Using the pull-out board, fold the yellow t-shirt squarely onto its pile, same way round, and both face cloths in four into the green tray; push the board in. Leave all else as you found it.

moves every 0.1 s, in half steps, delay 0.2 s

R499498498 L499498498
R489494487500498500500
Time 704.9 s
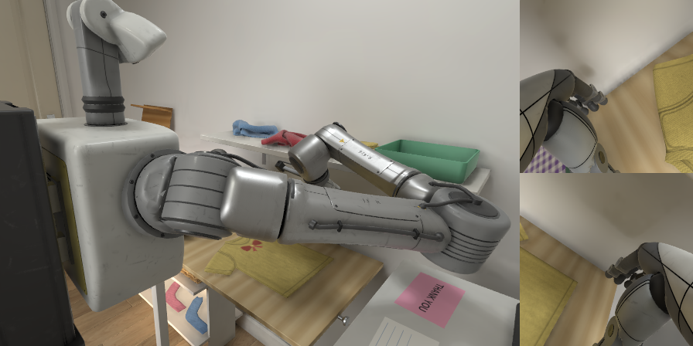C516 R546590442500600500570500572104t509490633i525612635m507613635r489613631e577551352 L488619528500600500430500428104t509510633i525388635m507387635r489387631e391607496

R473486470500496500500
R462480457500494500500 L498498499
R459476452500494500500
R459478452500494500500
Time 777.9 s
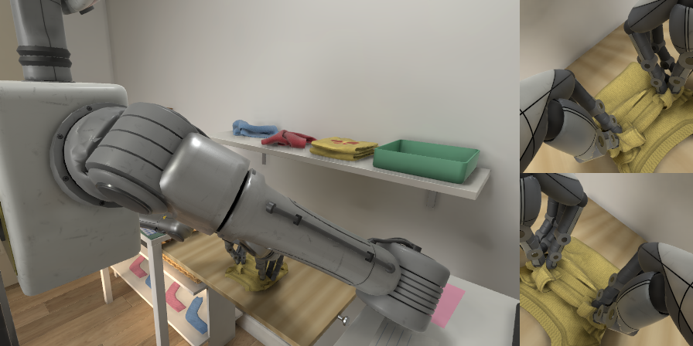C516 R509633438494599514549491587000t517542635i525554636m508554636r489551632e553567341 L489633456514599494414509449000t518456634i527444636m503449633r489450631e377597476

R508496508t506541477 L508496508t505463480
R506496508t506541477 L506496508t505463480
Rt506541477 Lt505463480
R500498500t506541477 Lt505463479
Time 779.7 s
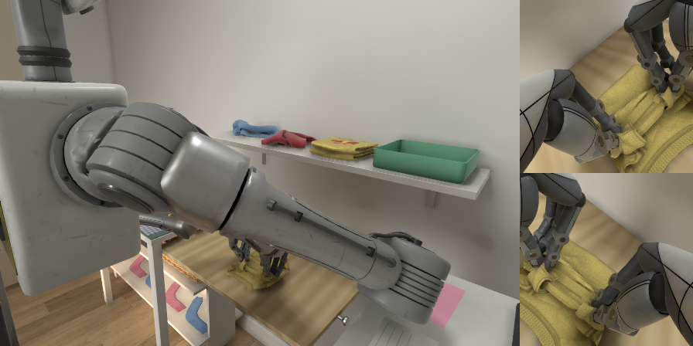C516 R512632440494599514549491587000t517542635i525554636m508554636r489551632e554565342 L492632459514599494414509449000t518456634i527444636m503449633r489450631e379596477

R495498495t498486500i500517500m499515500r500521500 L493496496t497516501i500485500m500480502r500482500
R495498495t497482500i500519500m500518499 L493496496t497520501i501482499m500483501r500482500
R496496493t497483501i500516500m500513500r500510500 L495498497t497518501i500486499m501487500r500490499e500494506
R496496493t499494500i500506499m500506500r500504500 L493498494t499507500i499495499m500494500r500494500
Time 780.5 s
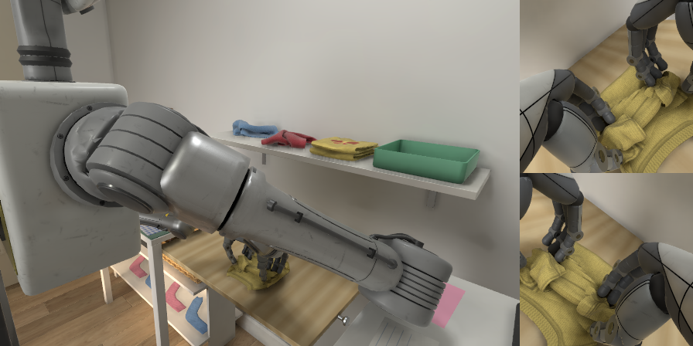C516 R510632439494599514549491587033t515526634i525575635m507575635r489575631e554565341 L490632458514599494415509449034t514475634i525425635m506425635r489425631e378596477

R497480497498500501500 L496480499499500502500
R499474498 L498472499
R501468502498500501500 L501468504499500502500
R506470508 L506470508498500501500
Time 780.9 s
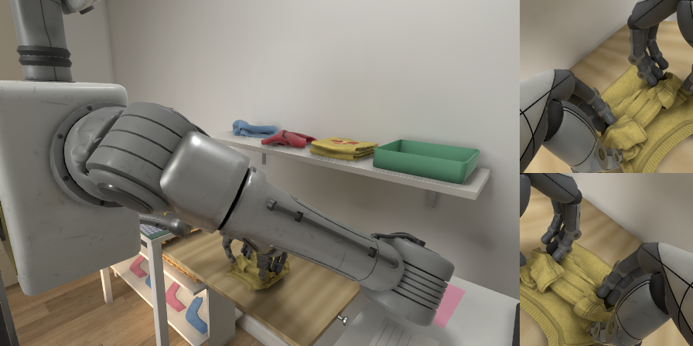C516 R510630438493599513549492587033t515526634i525575635m507575635r489575631e554564341 L489630457513599494414508449032t515474634i525426635m506426636r489425631e378595478

R514476518498500501500 L514476518498500501500
R524482527 L523482524498500501500
R531488533497500503500 L529488532497500503500
R534492536 L534492536
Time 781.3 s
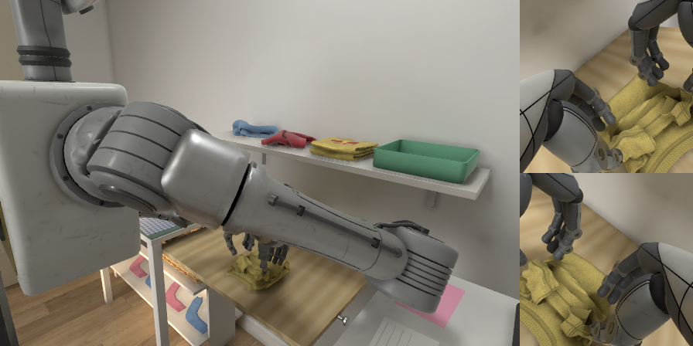C516 R511624440493599512549493587033t515526634i525575635m507575635r489575631e556560343 L491624459512599492414507449032t515474634i525426635m506426636r489425631e381593481

R536494538 L536494538498500501500e532478521
R532494535499500502500 L532494535e528478520
R519496522 L519494523
L506496508500500500500
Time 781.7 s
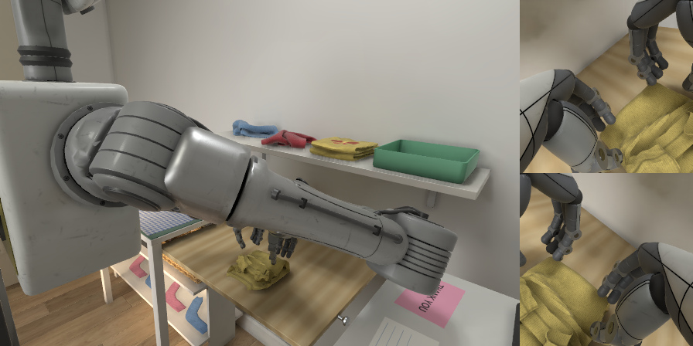C516 R518622447491599510549496587033t515526634i525575635m507575635r489575631e557556347 L498623466510599490414504449032t515474634i525426635m506426636r489425631e387589485

hold
hold
hold
hold
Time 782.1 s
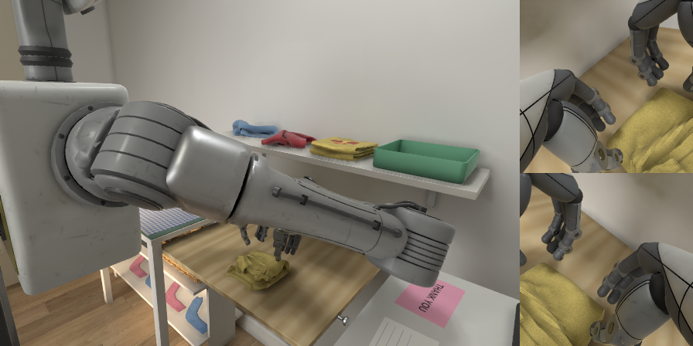C516 R521622450490599510549496587033t515526634i525575635m507575635r489575631e557555348 L500622470510599490414503449032t515474634i525426635m506426636r489425631e389587486

hold
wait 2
R504512507t500498500i500502500m500502500r500503500 L509512506t500502500i500498500m500498500r500497500
R512526518 L521526516
R516532525r500502500 L526532521i500498500m500498500r500498500
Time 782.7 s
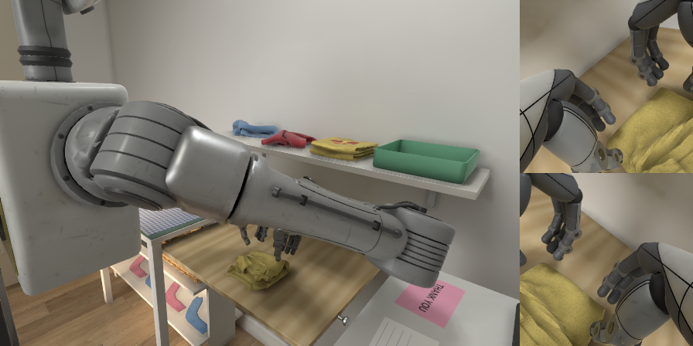C516 R521622450490599510549496587033t515526634i525575635m507575635r489575631e557555348 L500622470510599490414503449032t515474634i525426635m506426636r489425631e389587486

R519530523 L524530521
R511528513 L513530512
R501528502 L504528501
R497530497 L497528497
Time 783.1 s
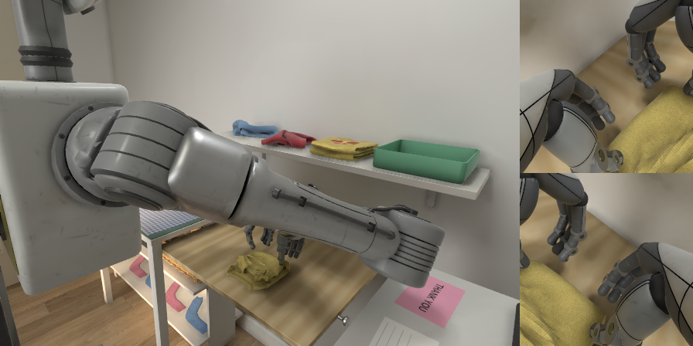C516 R525629455490599510549497587036t514525634i525577635m507577635r488578632e556558351 L506629474510599490414503449036t514475634i525423635m506423636r489422631e392588485

R497528497 L497528497
R499524498 L497524497
R498516499 L499518498
R498512499 L498512499
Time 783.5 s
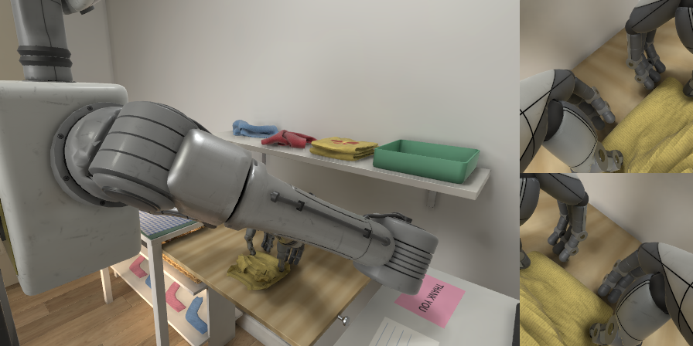C516 R525635455490599510549496587036t514525634i525577635m507577635r488578632e554561352 L505635474510599490414503449036t514475634i525423635m506423636r489422631e391590483

R498512499 L498512499
L498510499
hold
Rt500499501
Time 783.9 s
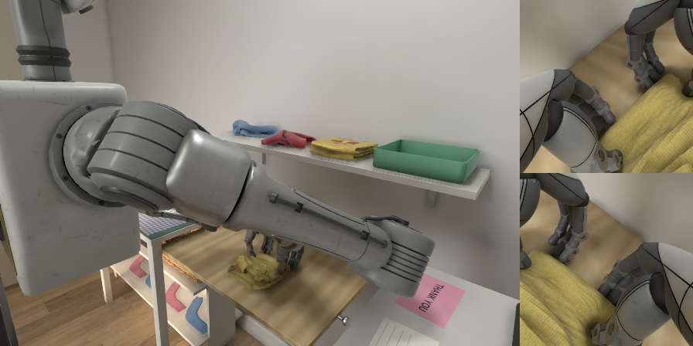C516 R524637455490599510549496587036t514525634i525577635m507577635r488578632e553562352 L505637474510599490414503449035t514475634i525423635m506423636r489422631e391591482

hold
Rt500500501i500499500m500498500r500498500 Lt500500501i500501500m500502500r500502500
Rt501504500i500495500m500495500r500494500 Lt501496501i500505500m500506500r500505500
Rt501505500m500495500 Lr500505500
Ri500495500m500495500r500494500 Lt501495500i500505500m500506500r500505500
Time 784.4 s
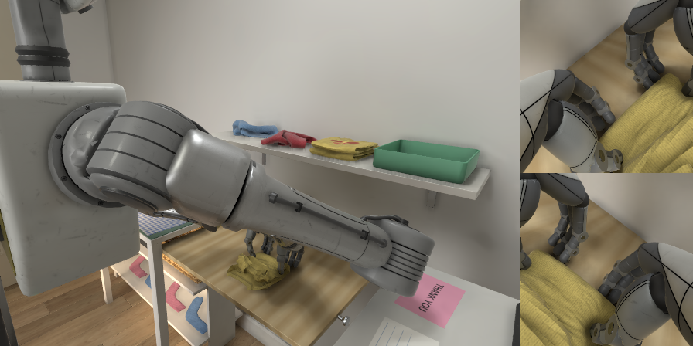C516 R524637455490599509549497587036t514525634i525577635m507576635r488577632e553562352 L505637474509599490414503449035t514475634i525423635m506424636r489423631e391591482

Rt501504500i500495500m500495500r500494500 Lt501494500i500505500m500506500r500505500
Rt501505500i500495500m500495500r500494500 Lt501494500i500505500m500506500r500505500
Ri500495500m500495500r500494500 Lt500499500i500505500m500506500r500505500
Rt500501500i500495500m500495500r500494500 Li500505500m500506499r500505500
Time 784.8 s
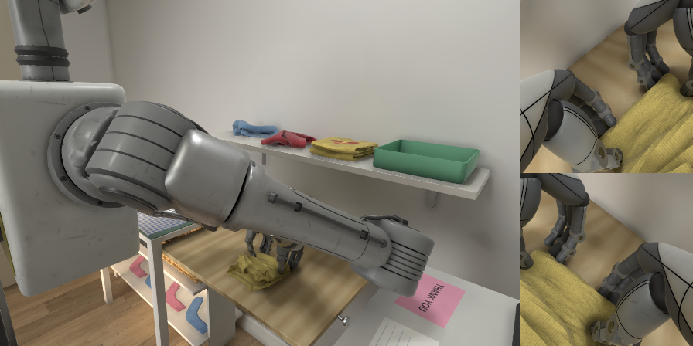C516 R524637455490599509549497587027t515527634i525570635m507569635r489569632e553562352 L505637473509599490414503449025t515472635i525430635m506432636r489430631e391591482

Ri500494500m500495500r500494500 Li500506500m500506499r500505500
Ri500494500m500495500r500494500 Li500506500m500506500r500505500
Ri500494500m500495500r500494500 Li500506500m500506500r500505500
Ri500493500m500494500r500494500 Li500507499m500506499r500505500
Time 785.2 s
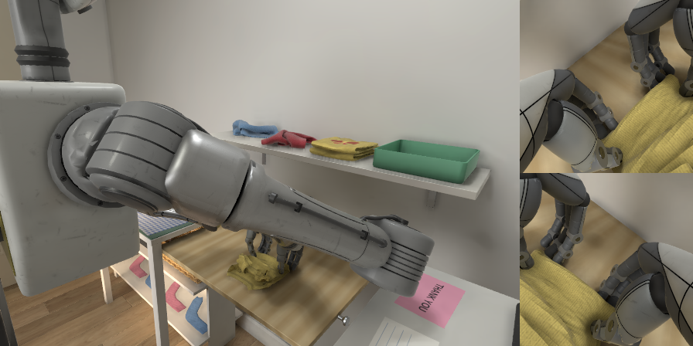C516 R524637455490599509549497587020t515528634i525564636m507563636r489561632e553562352 L505637474509599490414503449019t515473635i525436636m506438636r489436631e391591482

R501508498i500493500m500494500r500494499 Li500507500m500507499r500505500
Ri499492498m500494499 Li499506499m500506499r500505500
Rt501504500i499495499m500498499r500498500 Li499506499r500505500
Rt502519496i497490496m499495497 Lt502480495i498508496m500505497r500504500
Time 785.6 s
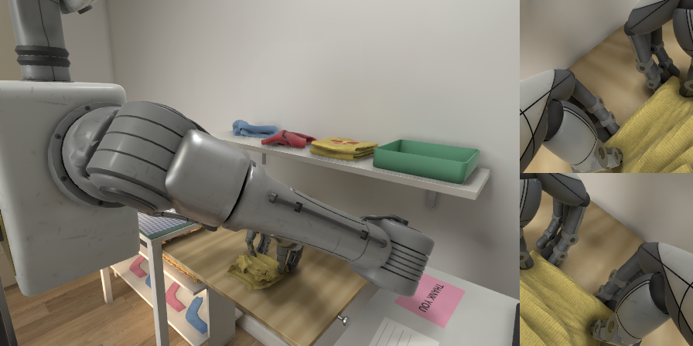C516 R524637455490599510549497587014t515528634i526558637m507557636r489553632e553562352 L506637474510599490414503449013t515473635i526443636m506444636r489443631e391591482

Rt504534488i496482492m499492495 Lt504465488i496516493m499508495r500503500
Rt505542481i494477488m499488493 Lt506456481i495520489m499511493
Rt505538482i496476488m499488494 Lt505461482m499512493
Rt505538483 Lt505463482i496521489m500513493
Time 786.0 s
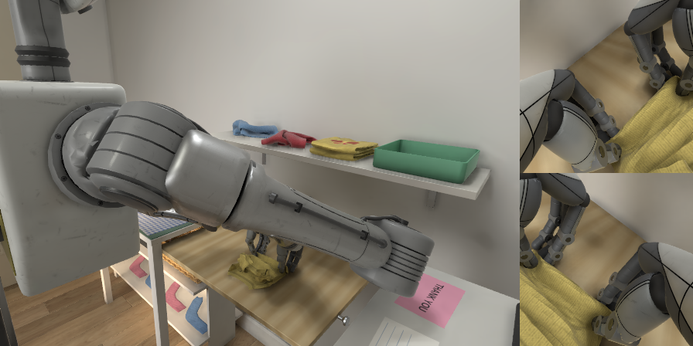C516 R524637455490599510549497587004t516534634i523554635m506554635r489552632e553562352 L505637473510599490414503449002t516466633i524448634m507447635r489448632e391591482

Rt505538482m501487494 Lt505463482i495522489
Rt505539482i493476487 Lt505463482m501513493
Rt505539481m501486493 Lt505462482i494523488
Rt505540482 Lt505461481
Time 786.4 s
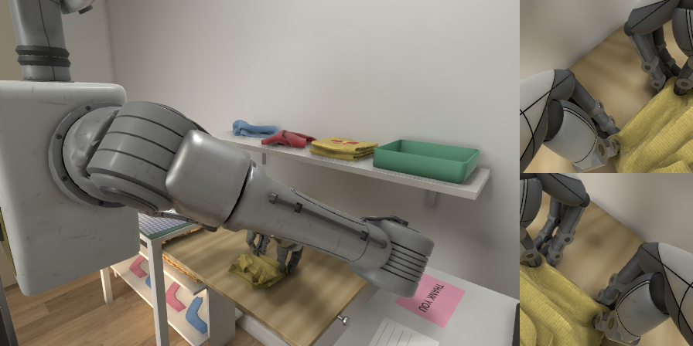C516 R524638455490599510549496587002t516536633i525553635m504553635r488551631e553563352 L506637474510599490414503449000t516463633i524448635m507447635r489449631e391592482

Rt505540482i492477488 Lt505461481
Rt505540481 Lt505461481
Rt505540481 Lt505461481
Rt505540481 Lt505461481
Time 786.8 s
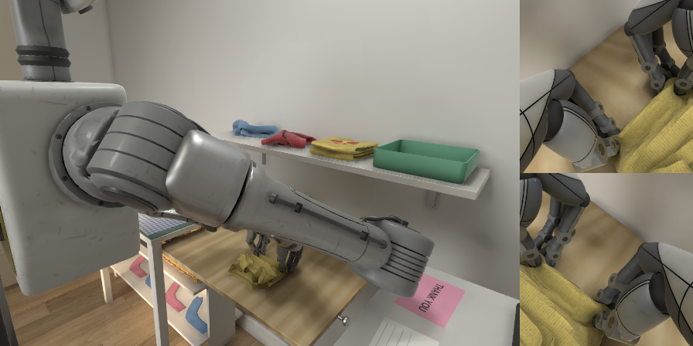C516 R524637455490599510549496587000t516537634i526553635m506554636r489551631e553563352 L506637474510599490414503449000t516463633i525448635m507448635r489449631e391592482

Rt505540481 Lt505461481
Rt505540481 Lt505461481
Rt505540481 Lt505461481
Rt505540481 Lt505461481
Rt505540481 Lt505461481
R501496498t505540481 L496498499t505461481
R501478496t505540480 L494480498t505461481
R497462495t505540480e507486496 L493462496t505461481e500484516
R494448492t505540480e510480494 L490448491t505461481
R488442489t505540480e512476495 L488442489t505461481
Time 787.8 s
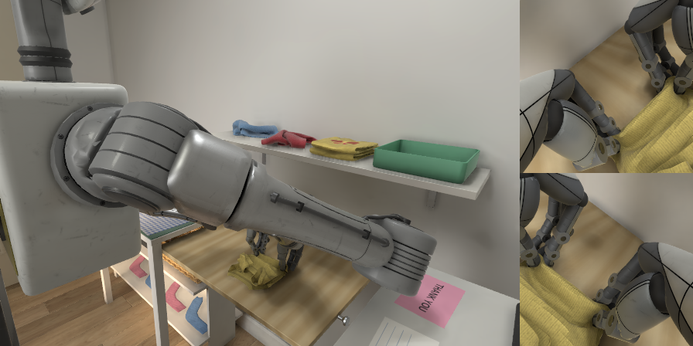C516 R525635455490599510549496587000t516537634i526553635m506554636r489551631e554562352 L505635473510599490414503449000t517462633i525448635m506448635r489449631e391591482

R489438487t505540480 L487440488t505461481
R487440486t505540480 L487440488t505462481
R487442486t505540480 L487442486t505462481
R485444486t505540480 L488444484t505462481
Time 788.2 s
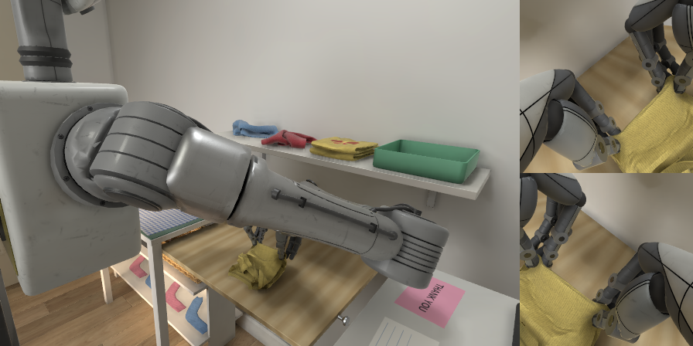C516 R523623453490599510549496587000t516537634i526553635m506554636r489551631e556557350 L503623471510599490414504449000t517462634i525448635m507448636r489449631e391588486

R485446486t505540480 L485446486t505462481
R486448484t505540480 L485448486t505462481
R484450483t505540480 L486450484t505462481
R484450483t505540480 L484450483t505462481e509478515
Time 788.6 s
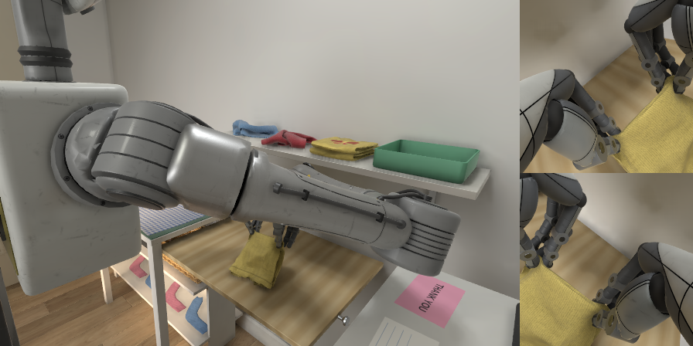C516 R520612450490599510549496587000t516537634i526553635m506554636r489551631e559551349 L500612469510599490414504449000t517462634i525448635m507448636r489449631e391585488

R485450486t505540480 L484450483t505462481e508478517
R486452484t505540480 L483450485t505462481
R484452483t505540480 L485452486t505462481
R484450483t505540480 L486452484t505462481
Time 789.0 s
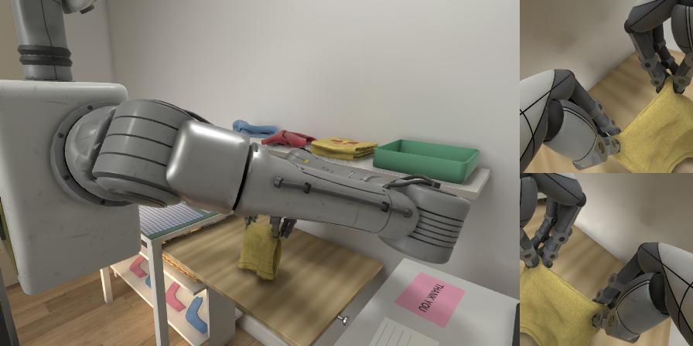C516 R517602447490599510549496587000t516537634i526553635m506554636r489551631e560545349 L497602465510599490414504449000t517462634i525448635m506448635r489449631e392581491

R484450483t505540480 L484452483t505462481
R488462489t505540480 L487462488t505462481
R493482494t505540480 Lt505462481
Rt505540480 L499496498t505462481
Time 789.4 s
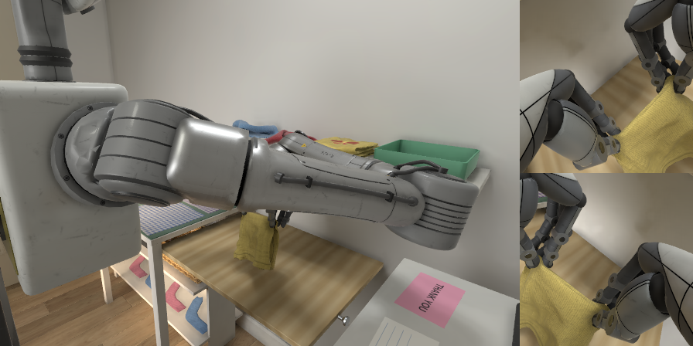C516 R514592444490599510549496587000t516537634i526553635m506554636r489551631e562540349 L494592462510599490414504449000t517462634i525448635m506448635r489449631e395578493

Rt505540480 Lt505462481
Rt505540480 Lt505462481
Rt505540480 Lt505462481
Rt505540480 Lt505462481
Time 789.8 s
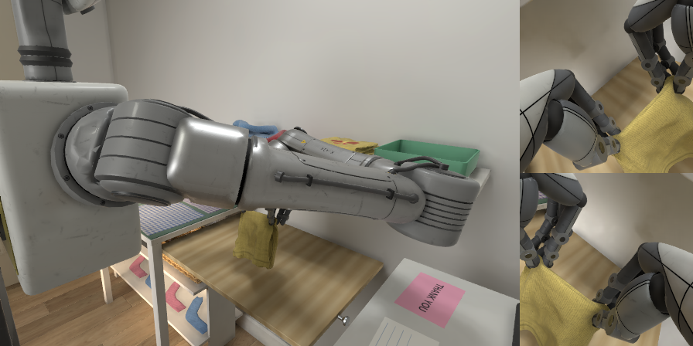C516 R514591444490599510549496587000t516537634i526553635m506554636r489551631e562539349 L494591462510599490414503449000t517462634i525448635m506448635r489449631e396577493

Rt505540480 L498498499t505462481
R499498498t505540480 Lt505462481
Rt505540480 Lt505462481
Rt505540480 Lt505462481
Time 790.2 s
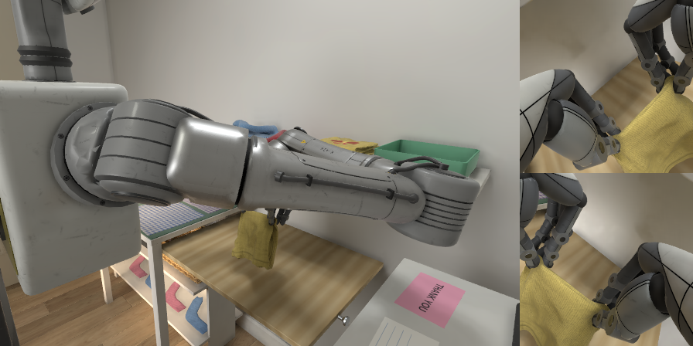C516 R514591444490599510549496587000t516537634i526553635m506554636r489551631e562539349 L494591462510599490414503449000t517462634i525448635m506448635r489449631e396577493

Rt505540480 Lt505462481
Rt505540480 Lt505462481
Rt505540480 Lt505462481
Rt505540480 Lt505462481
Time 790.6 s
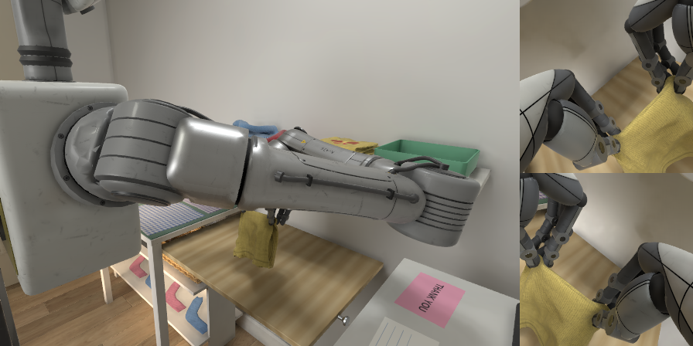C516 R514591444490599510549496587000t516537634i526553635m506554636r489551631e562538349 L494591462510599490414503449000t517462634i525448635m506448635r489449631e396577493

Rt505540480 Lt505462481
Rt505540480 Lt505462481
Rt505540480 Lt505462481
Rt505540480 Lt505462481
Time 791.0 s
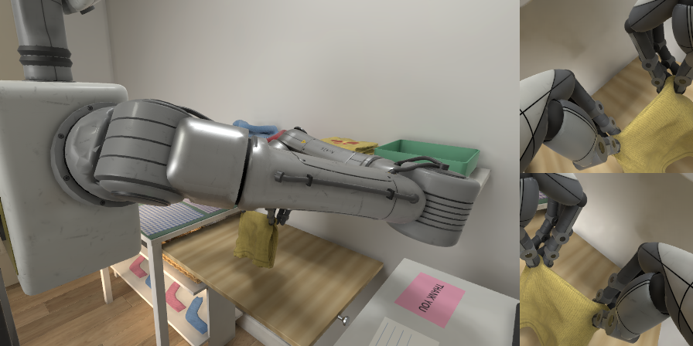C516 R514591444490599510549496587000t516537634i526553635m506554636r489551631e562538349 L494591462510599490414503449000t517462634i525448635m506448635r489449631e396577493

Rt505540480 Lt505462481
Rt505540480 Lt505462481
Rt505540480 Lt505462481
Rt505540480 Lt505462481
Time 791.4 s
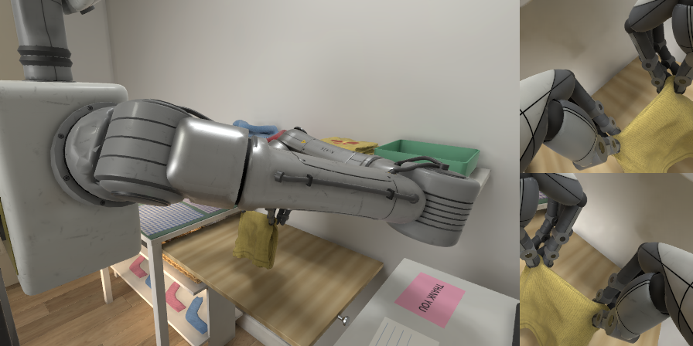C516 R514591444490599510549496587000t516537634i526553635m506554636r489551631e562538349 L494591462510599490414503449000t517462634i525448635m506448635r489449631e396577493

R498496499t505540480 L498496499t505462481
R498488499t505540480e499496502 L498490499t505462481e499486502
R498476499t505540480e500484500 L498478499t505462481e499474502
R499466498t505540480e500468500 L498464499t505462481e500464500
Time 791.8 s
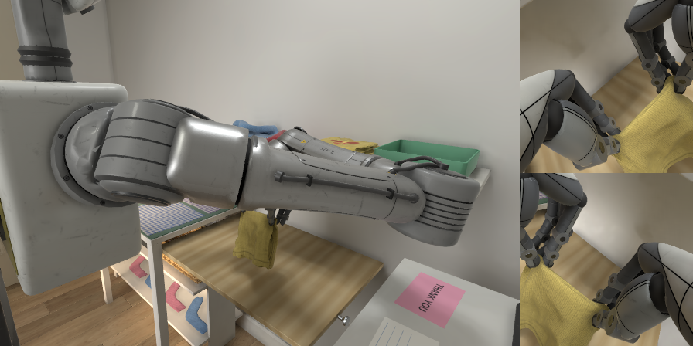C516 R514591444490599510549496587000t516537634i526553635m506554636r489551631e562538349 L494591462510599490414503449000t517462634i525448635m506448635r489449631e396577493

R497456497t505540480e500458500 L497454497t505462481e502458501
R499446498t505540480e501452502 L497446497t505462481e503452503
R499446498t505540480e501454502 L498448499t505462481e503452503
R499452498t505540480e500456500 L498452499t505462481e502456501
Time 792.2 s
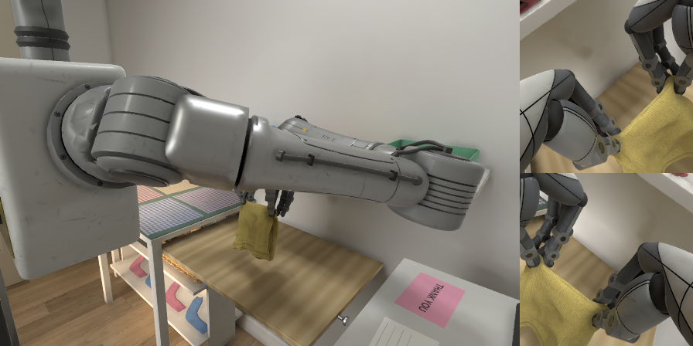C516 R514583444490599510549496587000t516537634i526553635m506554636r489551631e562532349 L494583462510599490414503449000t517462634i525448635m506448635r489449631e396571494

R498456499t505540480e499458502 L498456499t505462481e500458500
R498456499t505540480e499458502 L498456499t505462481e500458500
R499458498t505540480e500460500 L498458499t505462481e500458500
R499456498t505540480e500460500 L498458499t505462481e500458500
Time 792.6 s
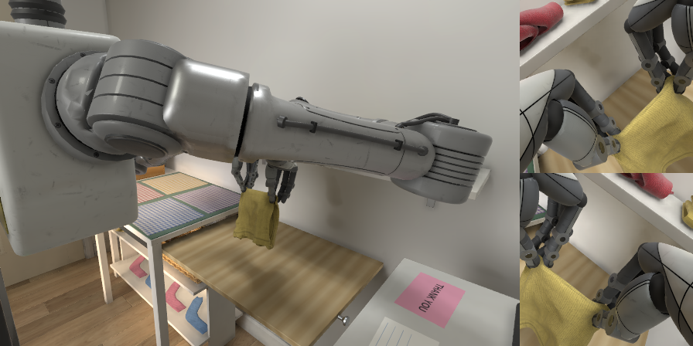C516 R514573444490599510549496587000t516537634i526553635m506554636r489551631e562523349 L494573462510599490414503449000t517462634i525448635m506448635r489449631e396561494

R499458498t505540480e500462500 L498458499t505462481e500458500
R498456499t505540480e499460502 L498456499t505462481e500456500
R498456499t505540480e499458502 L496456499t505462481e500456500
R499454498t505540480e500456500 L497456497t505462481e500456500
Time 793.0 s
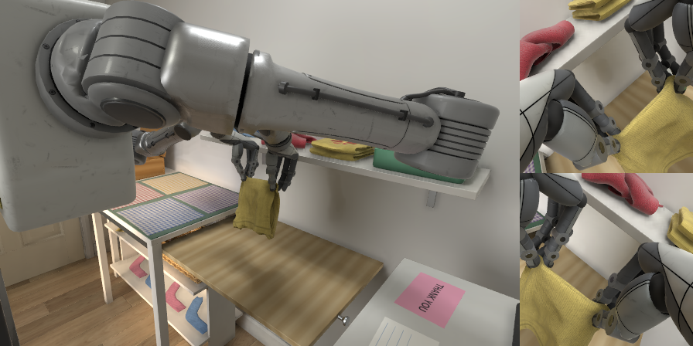C516 R514564444490599510549496587000t516537634i526553635m506554636r489551631e562514349 L494564462510599490414503449000t517462634i525448635m506448635r489449631e396552494

R499456498t505540480e500458500 L499456498t505462481e500456500
R499456498t505540480e500458500 L499454498t505462481e502456501
R499460498t505540480e499460502 L498458499t505462481e500458500
R499458498t505540480e499460502 L498458499t505462481e500460500
